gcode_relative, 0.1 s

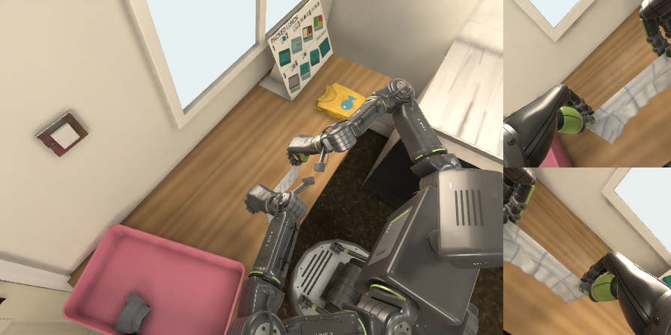R 451 -95 151, 1 0 -100, 99 14 1, 0, tips 16 41 125, 21 52 126, 7 49 126, -13 47 122, -28 49 109. L 451 103 151, -1 -1 -100, -99 14 1, 0, tips 16 -41 125, 22 -52 126, 5 -48 126, -12 -47 122, -28 -49 110. Base. Camera 275 387 980, 30 -39 -87, -80 -60 -1

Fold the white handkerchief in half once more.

T1 G91 G1 X-1.0 Y0.4 Z-0.9 A-0.3 B2.4 C0.0 S0.0
T2 G91 G1 X-1.2 Y-0.3 Z-0.8 A0.5 B2.0 C0.0 S0.0
